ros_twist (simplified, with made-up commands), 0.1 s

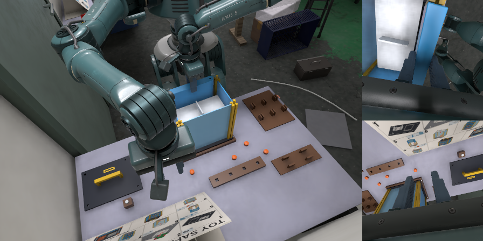R 606 -275 331, 0 0 -100, -6 -100 0, 32. L 303 -106 238, 0 0 -100, -100 0 0, 25. Base. Camera 797 -276 768, -57 13 -81, 35 93 -10

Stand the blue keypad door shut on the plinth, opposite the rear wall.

right_twist: {linear: {x: 0.000, y: 0.000, z: 0.000}, angular: {x: 0.00, y: 0.00, z: 0.00}}
right_gripper: {position: 0.032}
left_twist: {linear: {x: 0.000, y: 0.000, z: -0.025}, angular: {x: 0.00, y: 0.00, z: 0.00}}
left_gripper: {position: 0.000}
cmd_vel: {linear: {x: 0.000, y: 0.000}, angular: {z: 0.00}}
